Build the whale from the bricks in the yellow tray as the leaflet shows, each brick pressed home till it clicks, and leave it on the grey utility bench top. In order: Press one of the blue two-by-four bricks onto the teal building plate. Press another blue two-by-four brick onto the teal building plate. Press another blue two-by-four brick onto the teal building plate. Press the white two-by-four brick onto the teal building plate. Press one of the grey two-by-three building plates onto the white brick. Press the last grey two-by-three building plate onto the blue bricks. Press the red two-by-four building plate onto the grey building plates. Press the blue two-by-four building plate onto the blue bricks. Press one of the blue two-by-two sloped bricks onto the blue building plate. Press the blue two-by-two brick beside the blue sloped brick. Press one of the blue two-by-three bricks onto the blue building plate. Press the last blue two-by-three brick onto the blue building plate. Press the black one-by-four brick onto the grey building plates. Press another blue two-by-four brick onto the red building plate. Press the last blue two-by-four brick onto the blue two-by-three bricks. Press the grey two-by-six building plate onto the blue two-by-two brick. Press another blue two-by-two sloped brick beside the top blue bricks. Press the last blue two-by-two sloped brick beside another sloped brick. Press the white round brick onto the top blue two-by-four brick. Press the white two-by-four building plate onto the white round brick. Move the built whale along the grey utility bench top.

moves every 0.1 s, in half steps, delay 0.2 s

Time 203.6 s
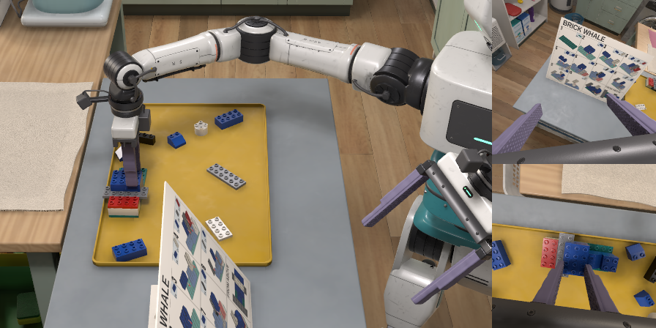C538 R436782591500600500501500600040e500719630 L550717466436576493454470584128e662696465

hold
hold
hold
R501496502
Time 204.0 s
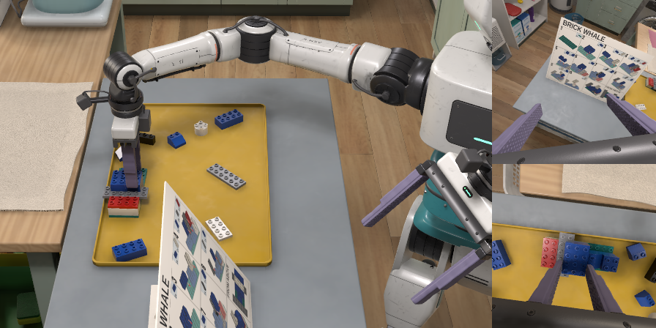C538 R436782591500600500501500600047e500719629 L550717466436576493454470584128e662696465

R500492500
R498490501
R498492508500494500500
R499494517500484500528
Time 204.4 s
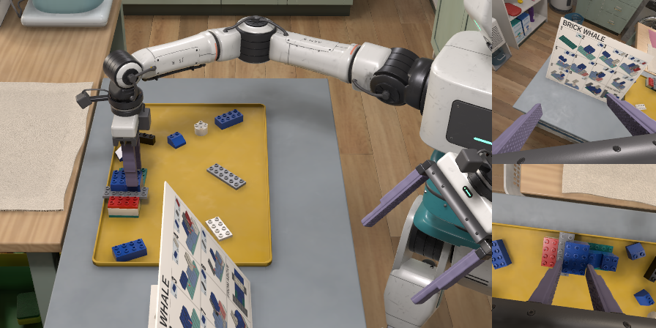C538 R436781591500600499501501600047e500719630 L550717466436576493454470584128e662696465

R497498545500464500500
R495500575501442502500
R497504596502428499500
R496504606502422499500
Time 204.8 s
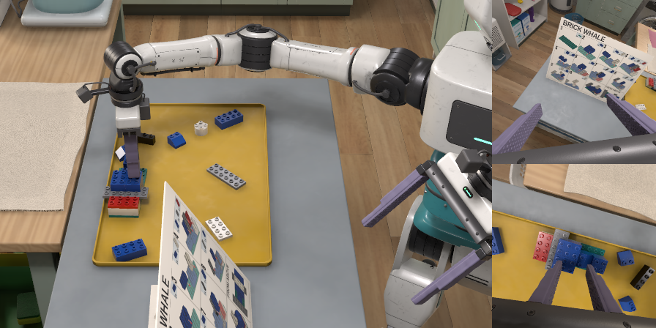C538 R435779598500600499480501598047e501725631 L550718466436576493454470584128e662696465

R496510606503420501500
R496520606503418501500
R494528603503422501500
R495530593503430501500
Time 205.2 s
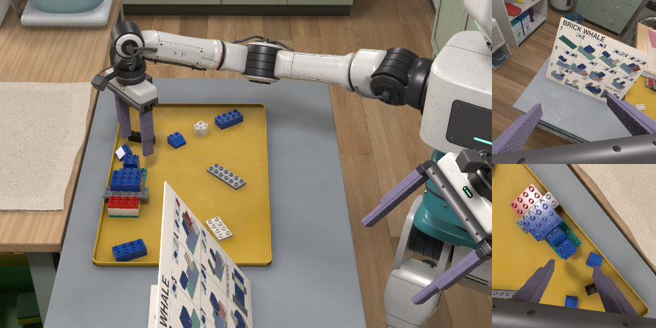C538 R434781621500600499428501570075e505736634 L550717466436576493455470584128e662696465

R496522565503450501500
R497514536503472501500
R497506514503488501500
hold
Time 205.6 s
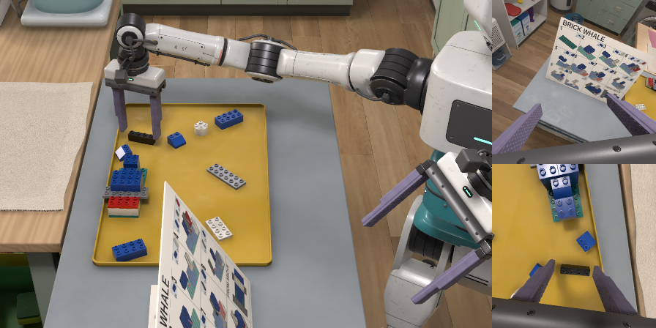C538 R434787638500600499405501532075e507736637 L550717466436576493455470584128e662696465

hold
hold
R499504503
R499510503
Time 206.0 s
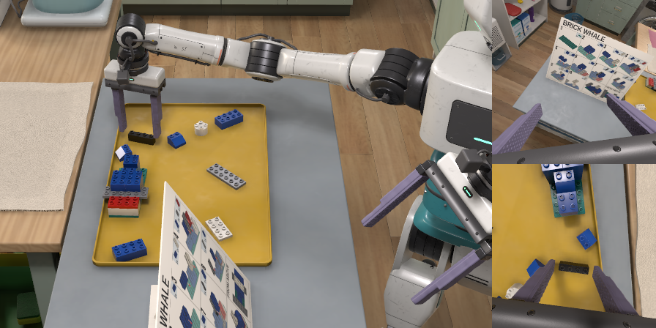C538 R434787639500600500404500529075e507736638 L550718466436576493454470584128e662696465

R501514502
R500516500
R500516500
R500516500
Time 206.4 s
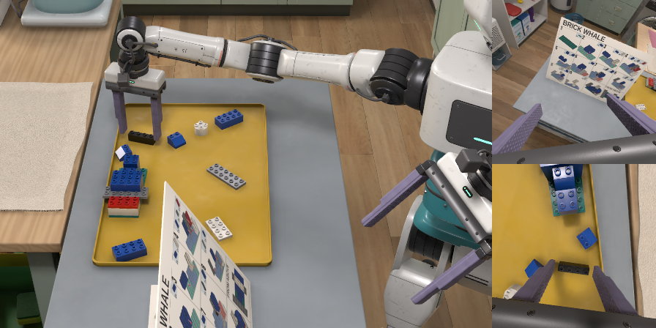C538 R434789640500600500404500529075e507737638 L550717466436576493454470584128e662696465

R499512498
R499508498500500500460
R500504500500500500460
R500502500500500500460
